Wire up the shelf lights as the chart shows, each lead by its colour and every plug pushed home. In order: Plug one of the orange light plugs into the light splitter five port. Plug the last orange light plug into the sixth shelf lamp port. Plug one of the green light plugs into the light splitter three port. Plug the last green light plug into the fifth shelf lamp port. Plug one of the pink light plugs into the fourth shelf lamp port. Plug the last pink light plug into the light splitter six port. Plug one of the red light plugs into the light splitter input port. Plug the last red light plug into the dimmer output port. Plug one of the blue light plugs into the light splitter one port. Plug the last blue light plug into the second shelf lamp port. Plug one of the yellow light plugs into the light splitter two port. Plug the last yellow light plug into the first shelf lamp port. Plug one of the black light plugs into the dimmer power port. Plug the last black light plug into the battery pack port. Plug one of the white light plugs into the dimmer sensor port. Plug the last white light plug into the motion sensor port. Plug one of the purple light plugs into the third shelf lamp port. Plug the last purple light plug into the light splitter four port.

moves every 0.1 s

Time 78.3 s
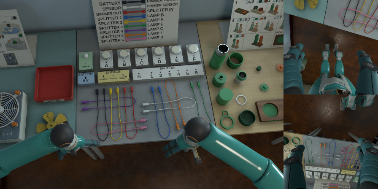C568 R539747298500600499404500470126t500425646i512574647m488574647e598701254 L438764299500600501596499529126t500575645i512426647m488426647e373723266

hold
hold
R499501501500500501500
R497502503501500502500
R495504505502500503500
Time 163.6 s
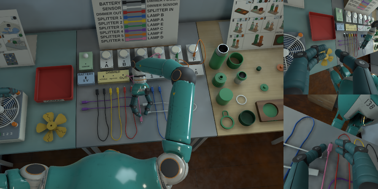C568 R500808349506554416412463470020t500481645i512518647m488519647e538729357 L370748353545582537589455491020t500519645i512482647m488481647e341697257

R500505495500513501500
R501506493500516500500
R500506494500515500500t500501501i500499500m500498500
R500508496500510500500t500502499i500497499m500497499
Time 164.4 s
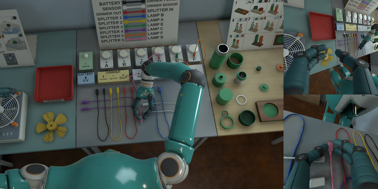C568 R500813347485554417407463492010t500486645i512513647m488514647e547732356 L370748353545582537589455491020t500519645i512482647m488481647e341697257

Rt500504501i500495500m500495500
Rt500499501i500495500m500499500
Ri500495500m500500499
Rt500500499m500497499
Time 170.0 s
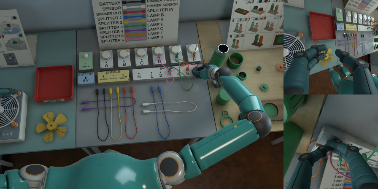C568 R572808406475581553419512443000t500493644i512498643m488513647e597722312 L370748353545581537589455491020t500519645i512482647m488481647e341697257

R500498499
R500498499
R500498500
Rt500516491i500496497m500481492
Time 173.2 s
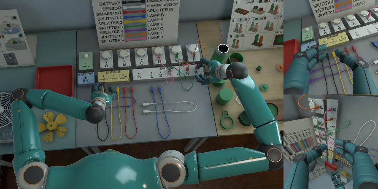C568 R562764381463583542521551417021t500481646i512518647m488519647e604722286 L462783373506564577596517479020t500519645i512482647m488481647e382750345

R489484487511469489500 L549526510507500509500e564476517
R489484487511469489500 L547528509506500509500e569478509
R489485488511469489500 L545531509505500509500e570481502
R489486488512469490500 L540533508504500508500e563485497
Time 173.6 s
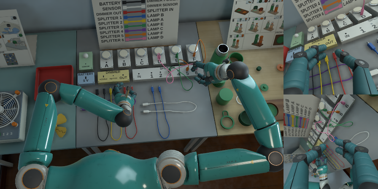C568 R557757376458583537563556447021t500481646i512518647m488519647e604722284 L482796377496556582593532482020t500519645i512482647m488481647e412740349

R489487488512469490500 L532534506503500506500e553494493
R490486489513469491500 L520528504502500503500e533504494
R490487490513469491500 L509521502
R491489490512471492500 L503513500
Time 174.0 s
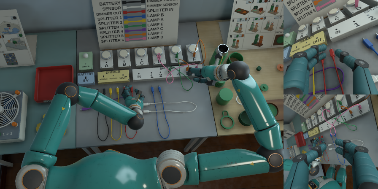C568 R553752371454582533584552487021t500481646i512518647m488519647e604723284 L490806379494554584592537484020t500519645i512482647m488481647e429741347

R492489492512474493500 L501505500
R494493494509479495500
R496496496506486497500
R498498498504492498500
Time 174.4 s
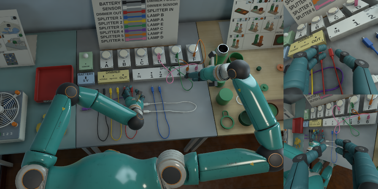C568 R550748368450582529587545523021t500481646i512518647m488519647e604723284 L490807379494554584592536483020t500519645i512482647m488481647e429742347

hold
hold
L499504504
L498508508t500499500m500501500
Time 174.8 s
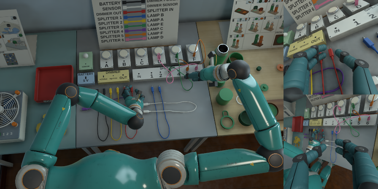C568 R550748368450582529586544524021t500481646i512518647m488519647e604723284 L490809380494554584592536483020t500519645i512482647m488481647e429742347

R500500501 L499510506t500496499i500503499m500503499
L500510502t500497500i500503500m500504500
L500510500t500495500i500505500m500505500
L498508499m500504500
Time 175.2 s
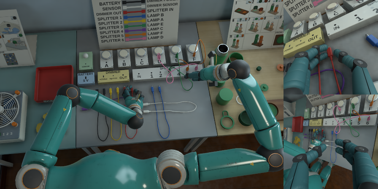C568 R550748368450582529586544524021t500481646i512518647m488519647e604723285 L489813381494554584592536483012t500514645i512486646m488486647e429745347

L498505499t500496500i500505500m500505500
L498503500499499500500t500496500i500505500m500505500
L499503500t500501501i500505500m500501500
Li500505500m500500499
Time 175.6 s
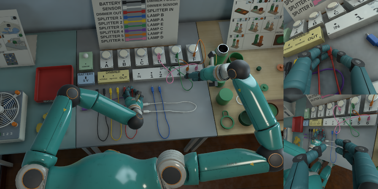C568 R550748368450582529586544524021t500481646i512518647m488519647e604723284 L489813381494554584592535484005t500511645i512490647m488487647e429745347

Li500505500
Lt500497499i500502499m500505498
Lt500488495i500508496m500512496
Lt500480489i500514492m500519492
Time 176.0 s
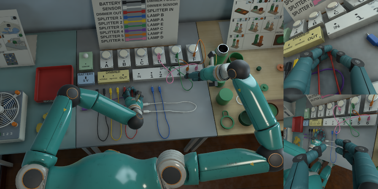C568 R550748368450582529586544524021t500481646i512518647m488519647e604723285 L489813381494554584592536484000t500508644i512497644m488487646e429746347

Lt500479488i500515492m500521491
Li500511494m500522490
L499500500t500482490
L499497500
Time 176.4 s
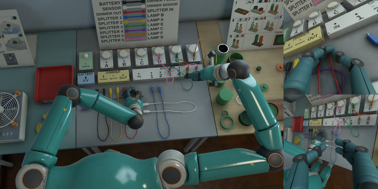C568 R550748368450582529586544524021t500481646i512518647m488519647e604723285 L489813381494555583592536484000t500507643i512501642m488487646e429745347

L499489501m500523490
L500480502499500497500t500487494i500505498m500519493
L501475505496497489500t500493497i500501500m500514495
L501474508493494480500t500494498i500499500m500513495
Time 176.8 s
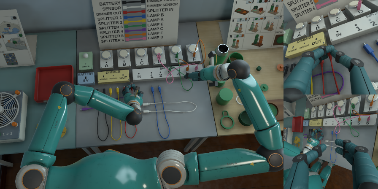C568 R550748368450582529586544524021t500481646i512518647m488519647e604723285 L489804382498559581596524485000t500508644i512500643m488487647e425741348

L501478511489491474500
L501483512487489472500t500492496i500501499
L501488512486488471500
L502491512484487472500t500489495i500504499m500515494
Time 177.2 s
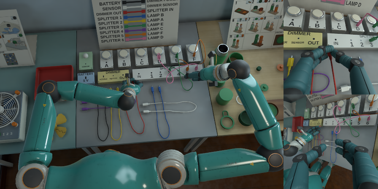C568 R550748368450582529586544524021t500481646i512518647m488519647e604723284 L490798387513572568598481502000t500508644i512499643m488487647e410742349

L501492513483486473500t500487493i500505497m500517492
L501493513482486474500t500490495i500503498m500515493
L501495513481485476500t500488494i500505497m500517492
L502496513480484478500t500490496i500503499m500516493
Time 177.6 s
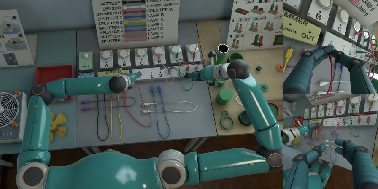C568 R550748368450582529586544524021t500481646i512518647m488519647e604723284 L491795392529581551581451532000t500507644i512500643m488487647e401748349

L502497513478483479500t500488494i500504498m500518492
L502498513477483480500t500486493i500506497m500519491
L502499513476483481500t500487493i500505497
L502500513476483483500t500486493i500506497
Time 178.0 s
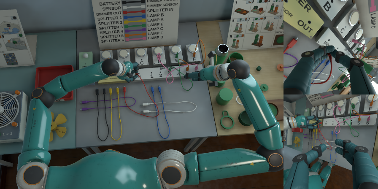C568 R550748368450582529586544524021t500481646i512518647m488519647e604723284 L492794397543585530552450569000t500507644i512501643m488487647e400754348

L502501513475483485500t500488494i500504498m500518492
L502502513474483487500t500490495i500503499m500517493
L501504513475484490500t500494498i500499501m500513495
L501507511478487492500
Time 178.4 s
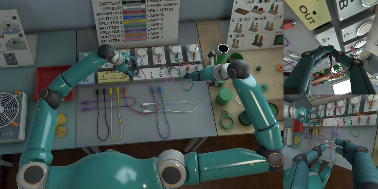C568 R550748368450582529587544524021t500481646i512518647m488519647e604723285 L493795403554584509525474593000t500508644i512500644m488487647e406757348

L501511508486491495500
L501513504494496498500t500492497i500502500m500514495
L500508502498499500500
hold
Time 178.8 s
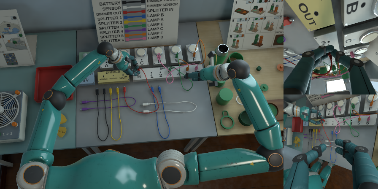C568 R550748368450582529586544524021t500481646i512518647m488519647e604723285 L494799404556583503519483597000t500508645i512500644m488487647e410759347

hold
L500500500
L500501500
L500504500502500499500
L500507500503500498500
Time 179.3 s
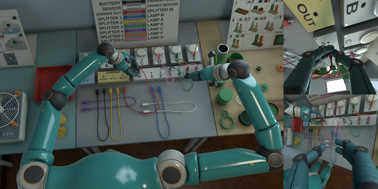C568 R550748368450582529586544524021t500481646i512518647m488519647e604723285 L494800404557582505519481596000t500508645i512500644m488488648e410759347

L500508500
L500508500
L501506500
L500505500t500491496i500502498m500515493
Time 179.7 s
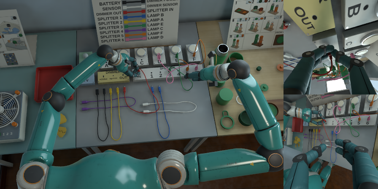C568 R550748368450582529586544524021t500481646i512518647m488519647e604723285 L494803404558582506518480596000t500508645i512500644m488488647e409761347

L500506500t500488494i500504497m500517492
L500508500t500486493i500506497m500518492
L500510499t500484492i500507496m500520491
L500511499t500482490i500509495m500522489
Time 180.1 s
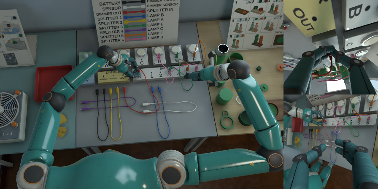C568 R550748368450582529586544524021t500481646i512518647m488519647e604723285 L494804404558581506518480596000t500508644i512501643m488488647e409762346

L500513500t500480489i500510494m500524488
L500515500
L500514499
hold
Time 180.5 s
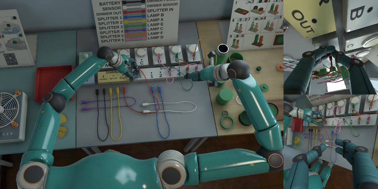C568 R550748368450582529586544524021t500481646i512518647m488519647e604723285 L494805404558581506518479596000t500507644i512502642m488488647e409763346

L500504500
L500498500t500479488m500522490
L500498500
L500498499
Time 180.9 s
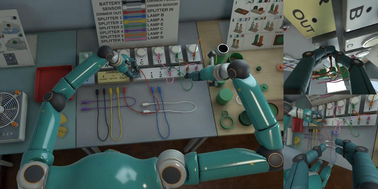C568 R550748368450582529586544524021t500481646i512518647m488519647e604723285 L494805405557582506518480596000t500507644i512502642m488487647e409762347

Lt500485492i500505498m500519492
Lt500489495i500501500m500515494
L500499500t500490495i500502499m500512495
Lt500496498i500501499m500505498
L500500500t500500499i500500499m500499500
Lt500502500i500499500m500498500
L499498500t500503500i500497500m500497500
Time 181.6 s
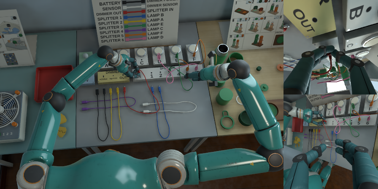C568 R550748368450582529586544524021t500481646i512518647m488519647e604723285 L494804404557582506518480596000t500509644i512501643m488485648e409762346

L496490499t500504500i500496500m500497499
L492480498t500507501i500486502m500494499
L488469496501500500500t500507501i500485503m500497499
L484460494504502501500t500506501i500487503m500499500
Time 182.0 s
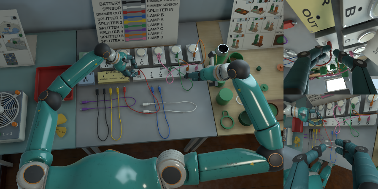C568 R550748368450582529586544524021t500481646i512518647m488519647e604723285 L491796403557582506518479596013t500516645i512490644m488480647e404759347

L484462489513508504500m500501500
L487470485522514508500i500496501
L491481484526517511500t500501500
L493488485527518513500
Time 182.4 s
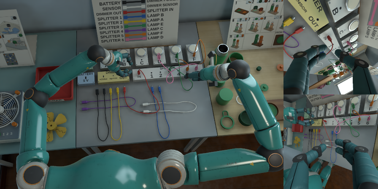C568 R550748368450582529586544524021t500481646i512518647m488519647e604723284 L485782398551583521538456582020t500519645i512483646m488481647e393752347

L495494485526518515500
L497498486526518516500
L498502486525518518500
L498503486524517520500
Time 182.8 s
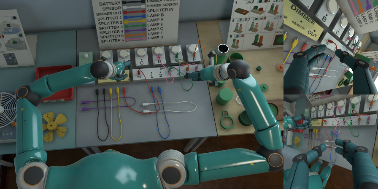C568 R550748368450582529586544524021t500481646i512518647m488519647e604723285 L483781392539581543568443546020t500519645i512482646m488481647e389747347

L498505486522516521500
L498507487521516522500
L499509487520516524500
L499511487519515526500
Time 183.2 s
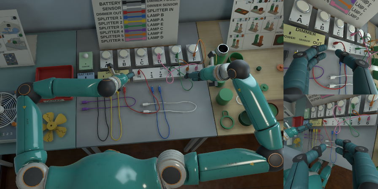C568 R550748368450582529586544524021t500481646i512518647m488519647e604723285 L482784387525575561592462509020t500519645i512482646m488481647e392741348

L500514487518514527500
L499517487517513528500e529488503
Re501504501 L499520488515512529500
L500524489514511529500
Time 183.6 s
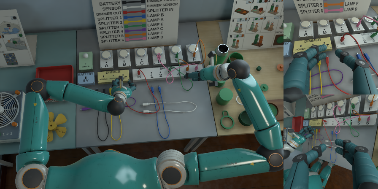C568 R550748368450582529586544524021t500481646i512518647m488519647e604723285 L481791381509564577599504485020t500519645i512482646m488481647e404737349

L500530490511508525500
L500531491508506520500e534504499
L499528495504503512500e527500498
L500521498502501504500e513502499
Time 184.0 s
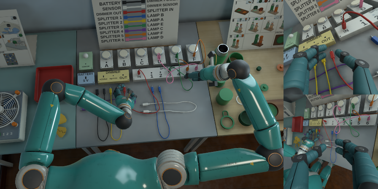C568 R550748368450582529586544524021t500481646i512518647m488519647e604724285 L481804378499554584591535478020t500519645i512482646m488481647e417738349

L500511499
L499504499499500500500
hold
hold
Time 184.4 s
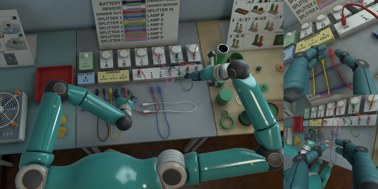C568 R550748368450582529586544524021t500481646i512518647m488519647e604724285 L480807378499554584591536478020t500519645i512482646m488481647e419739349

L500506502
L499512505m500501500
L499514504t500496499i500502500m500504499
L500512502t500497500i500503500m500504500
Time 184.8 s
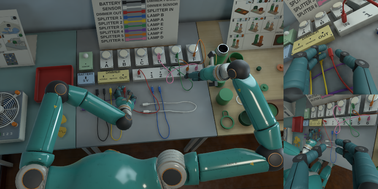C568 R550748368450582529586544524021t500481646i512518647m488519647e604724285 L480811379499554584591536478019t500519645i512482646m488482647e419742349

L499510501t500496500i500504500m500505500
L498508503t500497500i500504500m500505500
L497506503t500497501i500504500m500505500
Lt500498501i500504500m500505500
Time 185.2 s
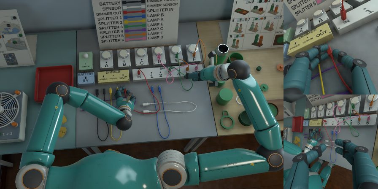C568 R550748368450582529586544524021t500481646i512518647m488519647e604724285 L480813380500554584591535478009t500513644i512486646m488487647e419743349

Lt500503501i500504500m500501500
Li500504501
Li500504500m500500499
Li500505500
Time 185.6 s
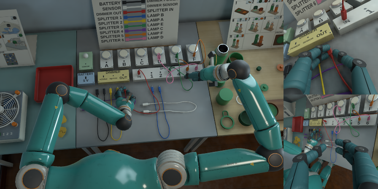C568 R550748368450582529586544524021t500481646i512518647m488519647e604724285 L480813380499554584591535478006t500513644i512491647m488488647e419743349

Lt500497499i500504498m500505498
Lt500488495i500510495m500513495
Lt500480490i500515491m500519491
Lt500480490i500514492m500520491
